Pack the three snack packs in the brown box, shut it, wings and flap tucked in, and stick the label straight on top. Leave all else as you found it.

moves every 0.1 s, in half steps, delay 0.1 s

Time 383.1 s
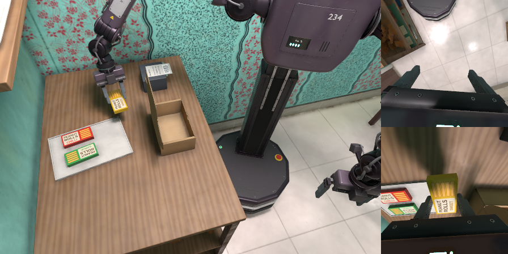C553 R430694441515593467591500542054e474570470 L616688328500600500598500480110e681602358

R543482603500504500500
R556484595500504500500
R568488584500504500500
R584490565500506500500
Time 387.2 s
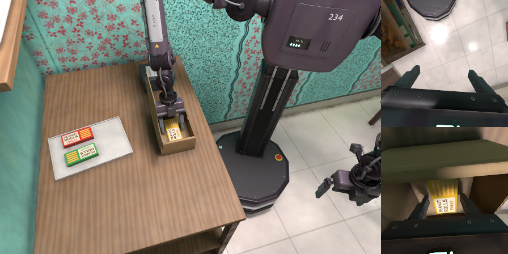C553 R486715413511593466596499528069e470581467 L616688328500600500598500480110e680602358

hold
hold
R503470502
R507438505
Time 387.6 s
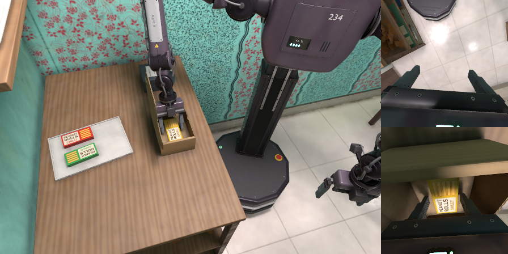C553 R485715413511593466596499528069e470581467 L616688328500600500598500480110e680602358

R507420507499502502500
R506418516500504500500
R502428543500508500500
R495446570497512501500
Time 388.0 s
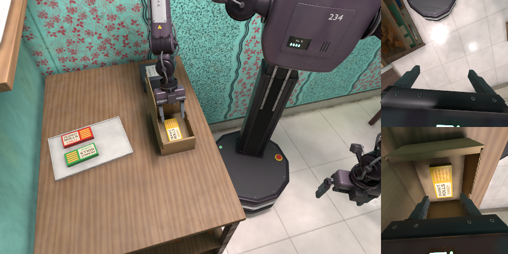C553 R486696418509593465597500524069e479561472 L616688328500600500598500480110e680602358

R491468591496516499500
R489486604496518499503
R487494607496520499500e524482519
R482496607496520499505
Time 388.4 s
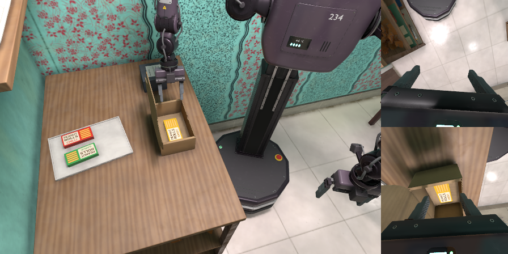C553 R484692436505592462599500513069e485553474 L616688328500600500598500480110e680602358

R476496605497522501500
R468496602497524501503
R456496596496526499500
R443496589494528501500
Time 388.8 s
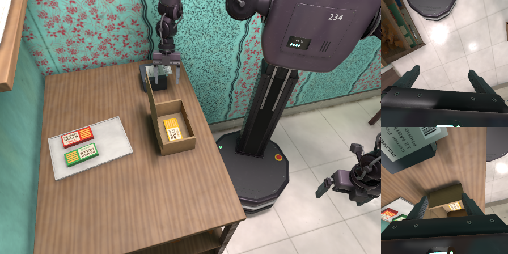C553 R477691459498591459600500495076e488552479 L616688328500600500598500480110e680602358

R426498575494530501500
R410500557496532502504
R401500531496536502500
R398502507496536502500
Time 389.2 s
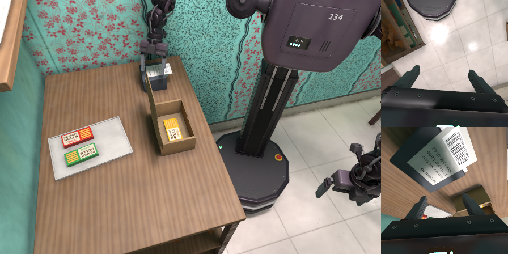C553 R459691474487590457596500471080e489556486 L616688328500600500598500480110e680602358

R400502479495536504500
R405504458495536504500
R416506439498534503500
R424506428498532503500
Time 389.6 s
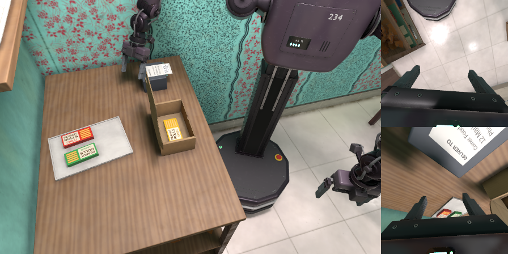C553 R437692468474588459584500446080e488561489 L616688328500600500598500480110e680602358

R434506420498528503500
R440504415498526503500
R449504409498522503500
R458506406498520503500
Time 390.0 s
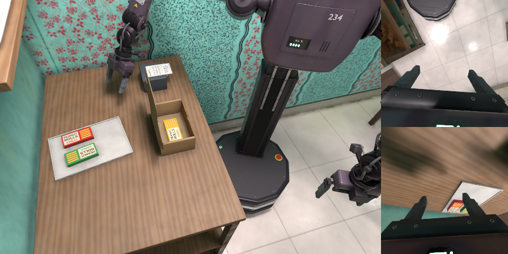C553 R422694449464586464571500429080e483567487 L616688328500600500598500480110e680602358

R465506403499516502500
R469504401499514502500
R473504399498514503500
R476506398499512504500
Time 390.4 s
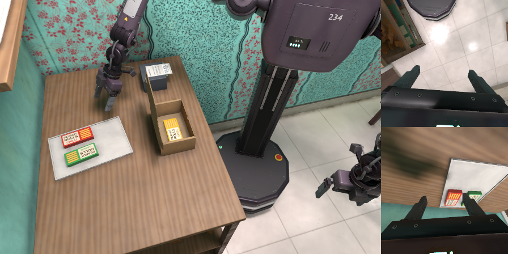C553 R413695427459585468561500421080e477574482 L616688328500600500598500480110e680602358

R477506399501512503500
R477504399499512502500
R478504398499510502500
R477504399499510502500
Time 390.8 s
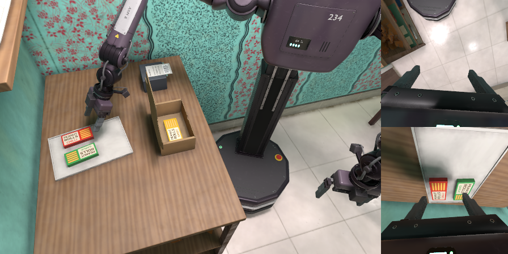C553 R407697403455585471554500416080e470586473 L616688328500600500598500480110e681602358

R480504406499512502500
R484502418499510502500
R491500453
hold
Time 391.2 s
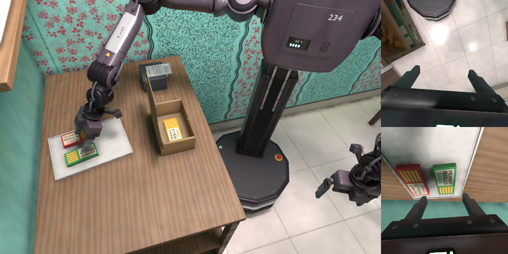C553 R403699384453584474548500412080e467599460 L616688328500600500598500480110e681602358

hold
R503496502
R500500500
R495518497
